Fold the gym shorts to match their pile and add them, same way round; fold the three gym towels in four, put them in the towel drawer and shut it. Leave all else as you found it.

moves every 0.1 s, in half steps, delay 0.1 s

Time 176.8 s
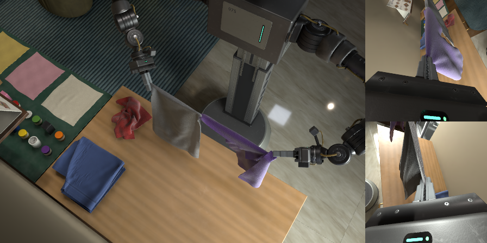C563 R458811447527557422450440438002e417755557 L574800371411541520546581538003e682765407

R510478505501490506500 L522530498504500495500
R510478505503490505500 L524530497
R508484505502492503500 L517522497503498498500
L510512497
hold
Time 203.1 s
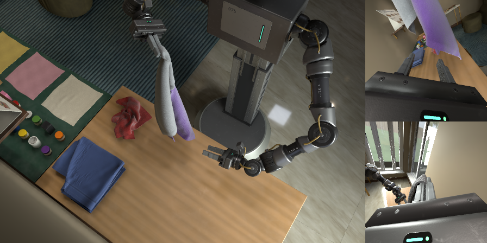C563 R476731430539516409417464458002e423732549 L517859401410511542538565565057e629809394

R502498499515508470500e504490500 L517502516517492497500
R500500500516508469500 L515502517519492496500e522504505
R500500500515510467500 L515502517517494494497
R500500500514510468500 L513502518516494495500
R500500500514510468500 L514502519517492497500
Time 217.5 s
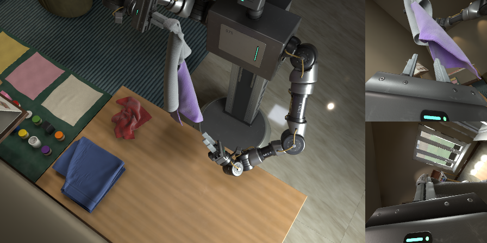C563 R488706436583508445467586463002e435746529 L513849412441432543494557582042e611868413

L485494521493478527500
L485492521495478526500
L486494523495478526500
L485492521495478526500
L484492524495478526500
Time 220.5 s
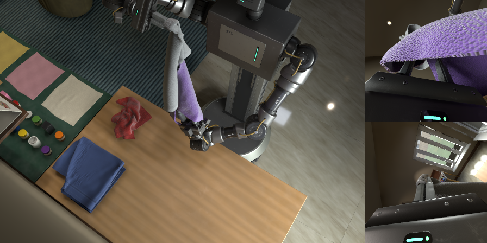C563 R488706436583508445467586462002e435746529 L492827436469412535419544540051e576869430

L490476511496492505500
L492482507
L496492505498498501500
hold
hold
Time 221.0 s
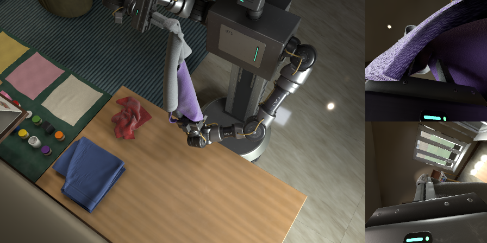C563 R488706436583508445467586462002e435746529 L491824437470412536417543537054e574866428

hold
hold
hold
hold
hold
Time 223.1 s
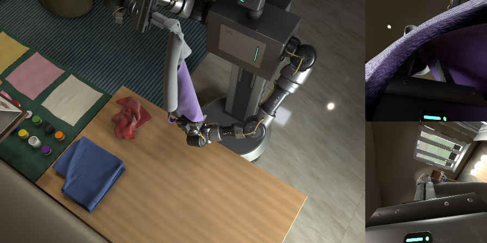C563 R488706436583508445467586462002e435746529 L489823438470412536417543537054e573866429

L484482517
L484478517
L488476514
L491478512
L495482508
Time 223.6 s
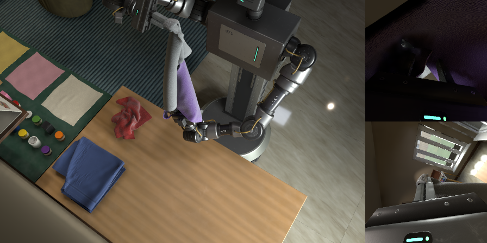C563 R488706436583508445467586462002e435746529 L486818442470412536417543537054e570862427

L497486507
hold
L500496500
hold
hold
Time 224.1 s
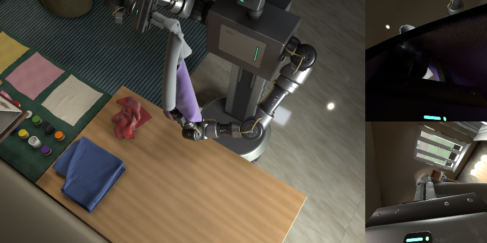C563 R488706436583508445467586462002e435746529 L485816443470412536417543537054e570861426

hold
hold
hold
hold
hold
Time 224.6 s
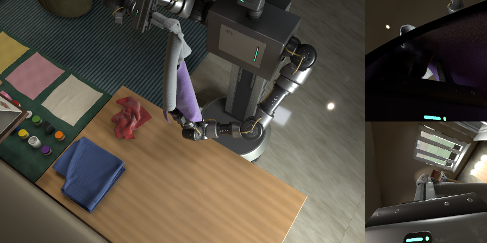C563 R488706436583508445467586462002e435746529 L485816443470412536417543537054e570861426

hold
hold
hold
hold
hold
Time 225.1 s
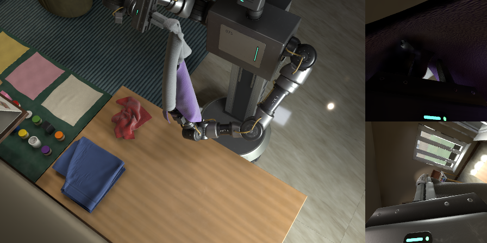C563 R488706436583508445467586462002e435746529 L485816443470412536417543537054e570861426

hold
hold
hold
hold
hold
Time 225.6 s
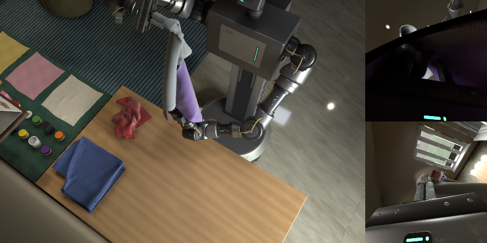C563 R488706436583508445467586462002e435746529 L485816443470412536417543537054e570861426

hold
hold
hold
hold
hold
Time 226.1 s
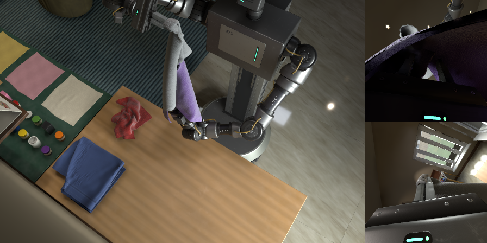C563 R488706436583508445467586462002e435746529 L485816443470412536417543537054e570861426

hold
hold
hold
hold
hold
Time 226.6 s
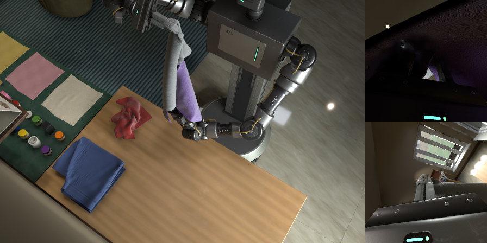C563 R488706436583508445467586462002e435746529 L485816443470412536417543537054e570861426

hold
hold
hold
hold
hold
hold
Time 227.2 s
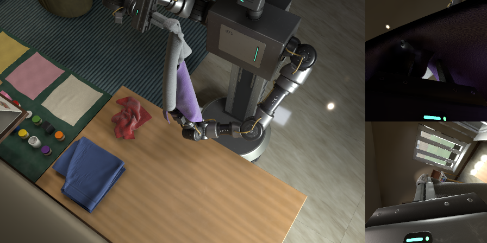C563 R488706436583508445467586462002e435746529 L485816443470412536417543537054e570861426

hold
hold
hold
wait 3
L499496503
L496494505500500500496
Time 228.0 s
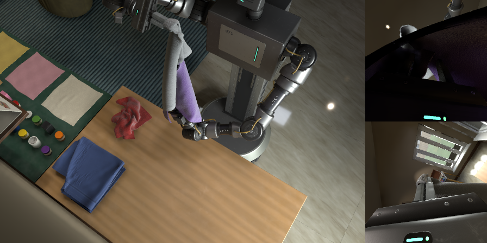C563 R488706436583508445467586462002e435746529 L485816443470412536417543537054e570861426

L494490509
L491488512500500500493
L489486513
L490486511
L494488509
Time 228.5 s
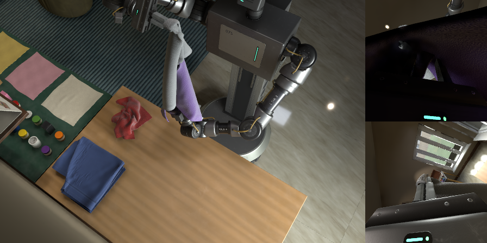C563 R488706436583508445467586462002e435746529 L483813446470412536418543537047e568859426

L496490505
hold
hold
L501500502
hold
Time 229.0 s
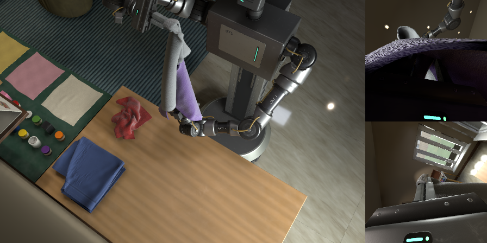C563 R488706436583508445467586462002e435746529 L482812446470412536417543537047e567859425

hold
L500500500
hold
L500500500500500500483
hold
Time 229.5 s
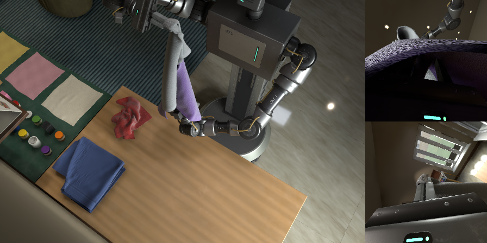C563 R488706436583508445467586462002e435746529 L482812447470412536418543537047e567859425

hold
hold
hold
hold
hold
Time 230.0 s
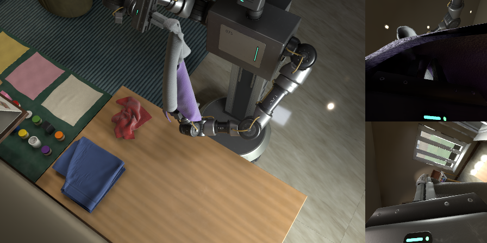C563 R488706436583508445467586462002e435746529 L482812447470412536418543537030e567859425

hold
hold
hold
hold
hold
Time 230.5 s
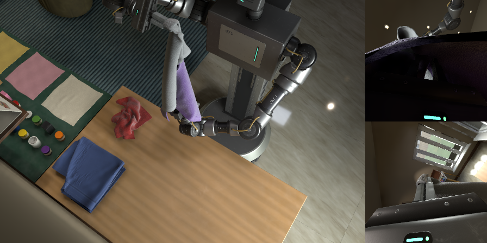C563 R488706436583508445467586462002e435746529 L482812447470412536418543537030e567859425

hold
hold
hold
hold
hold
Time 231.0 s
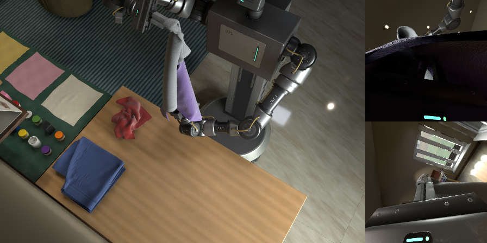C563 R488706436583508445467586462002e435746529 L482812447470412536418543537030e567859425

hold
hold
hold
hold
hold
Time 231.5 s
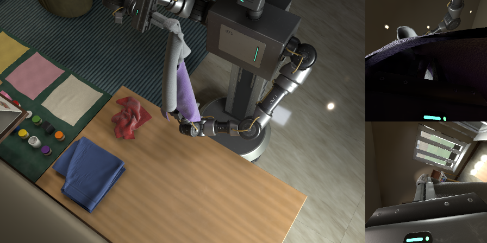C563 R488706436583508445467586462002e435746529 L482812447470412536418543537030e567859425

hold
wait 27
L500500500500500500490
L500500500500500500490
L501500502500500500490
L503500501500500500492
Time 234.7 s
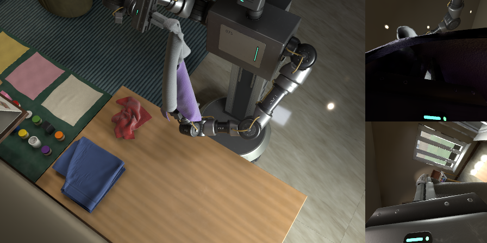C563 R488706436583508445467586462002e435746529 L482812447470412536418543537015e567859425

hold
hold
L500498500500500500493
L500498500500500500493
L500500500500500500495
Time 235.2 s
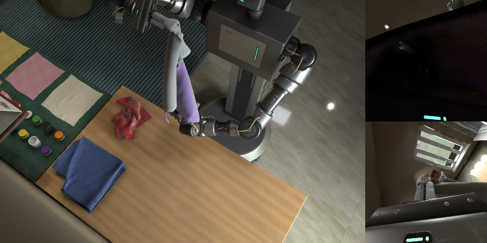C563 R488706436583508445467586462002e435746529 L482812446470412536418543537006e567859425

hold
L501500502
hold
hold
hold
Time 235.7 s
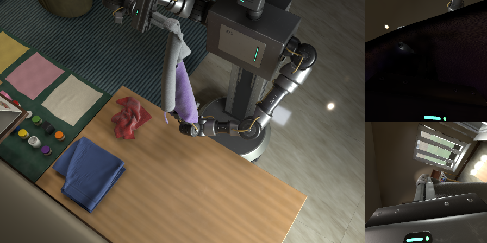C563 R488706436583508445467586462002e435746529 L482812447470412536417543537003e567859425

hold
hold
hold
hold
hold
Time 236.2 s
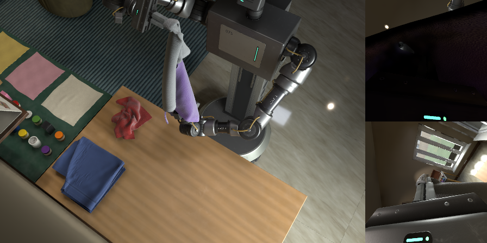C563 R488706436583508445467586462002e435746529 L482812447470412536417543537003e567859425

hold
hold
hold
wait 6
L500500496498494501500
L497498490494490501500
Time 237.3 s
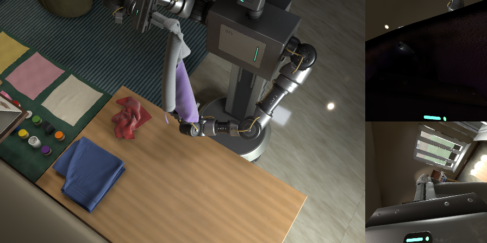C563 R488706436583508445467586462002e435746529 L482812446469412536417543535003e567859425

L496498486490482503500
L496498481487478506500
R500500500498500501500 L497498476485472507500
L498496473485470507500
L498496473485470507500
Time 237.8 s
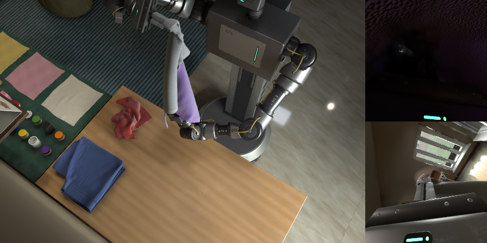C563 R488706436583509445466586462002e435746529 L481811441466414539410542513003e568855421

L500496472483470506500
R500500500500502500500 L501496471483468506500
L504496472484468508500
R500500500498500501500 L506496471484468508500
R500500500 L507496473484470508500
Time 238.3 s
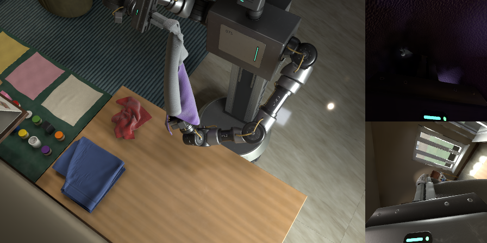C563 R488706436583509444465586462002e435746529 L481810434460418541408536481003e571850414

R500502500 L507496470483470506500e526488473
L508496471483468506500e532490471
R500500500498502501500 L511496472482470504500
R500500500497502502500 L512496474479472504500
R498502501498502504500 L512496474475474501500
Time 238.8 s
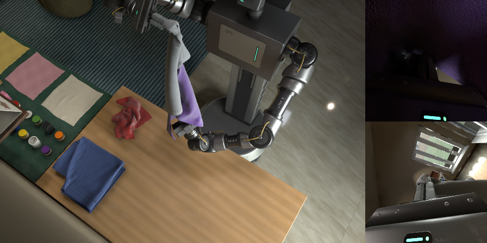C563 R487707436582509443464585461002e435746530 L484809426452424543417524449003e578845406

R497504502496502505500 L512496474473476498500
R496504500496502505500 L515498470474478495500
R496506500496502505500 L516498469474478495500
R496506500496502505500 L518498468472478496500
R494508501494502506500 L522496468472478496500
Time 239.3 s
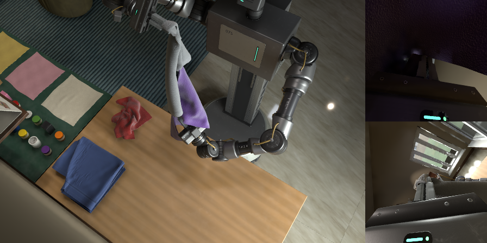C563 R486708436580511442459582459002e435746532 L487809419441435548429514431003e588832395

R492508502494502506500 L524496467472478496500
R492510502494502506500 L524496467472478496500
R492510502496502505500 L526496466472478496500
R491512501496502505500 L529496463472478496500
R491514501494502506500 L532496464472478496500
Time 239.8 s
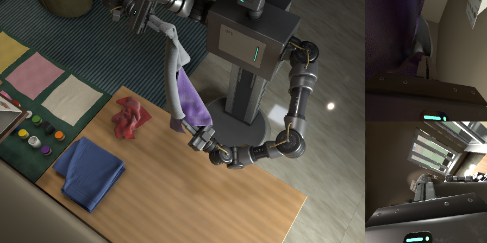C563 R484711436579512439455578457002e434746534 L494808409429450550444497417003e601818387

R489514502494502506500 L535496465472478496500
R488514503497502507500 L538496465474478495500e554438486
R488518503497502507500 L540496466474480495500
R487522501495502510500 L545496466471480492500
R484528500494504513500 L548498464470482490500e576450498
